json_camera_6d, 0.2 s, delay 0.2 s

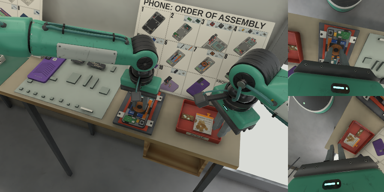R 200 88 571, -4 64 77, -37 -72 58, 13. L -14 26 703, -5 65 76, -95 -27 17, 24. Camera 594, 5 -64 -77
{"right": {"position": [0.200, 0.088, 0.571], "rotation": [-0.927, 0.260, -0.271, -0.373, -0.721, 0.584], "gripper": 0.013}, "left": {"position": [-0.014, 0.026, 0.703], "rotation": [-0.318, 0.713, -0.625, -0.947, -0.272, 0.171], "gripper": 0.024}}

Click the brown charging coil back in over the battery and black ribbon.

{"right": {"position": [0.200, 0.088, 0.571], "rotation": [-0.927, 0.260, -0.271, -0.373, -0.721, 0.584], "gripper": 0.013}, "left": {"position": [-0.014, 0.030, 0.708], "rotation": [-0.318, 0.713, -0.625, -0.947, -0.271, 0.172], "gripper": 0.024}}
